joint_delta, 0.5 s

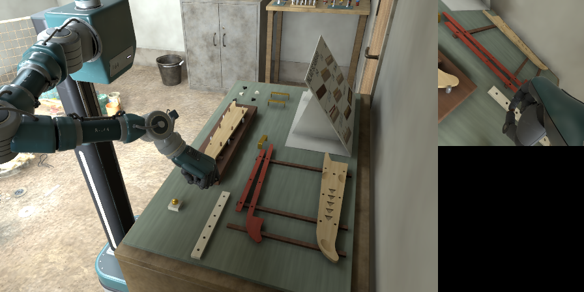R joints 77 76 -101 125 41 -49 59, 461 -232 78, -1 0 -100, 99 17 -1, 0, tips 18 36 105, 19 53 108, 7 45 64, -10 42 57, -21 41 52. Torso joints 800. Base. Camera 747 -845 700, -29 76 -59, 94 32 -4

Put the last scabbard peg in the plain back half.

R494353494577430385610500t501503499i501497498m500500500r500500500l501500500
